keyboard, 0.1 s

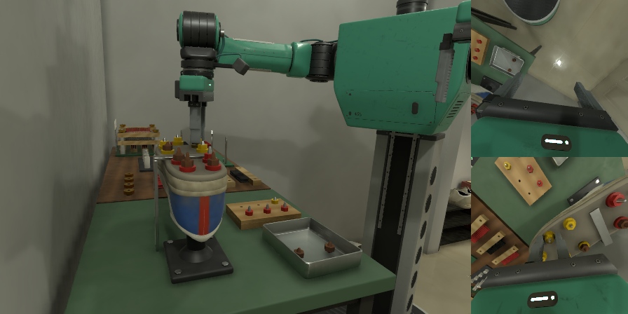R -77 91 616, 0 100 -1, -11 -1 -99, 25. L 347 -10 400, 1 100 0, 69 0 -72, 110. Camera 286, 1 21 98, 100 -4 0

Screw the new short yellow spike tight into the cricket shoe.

R> q13
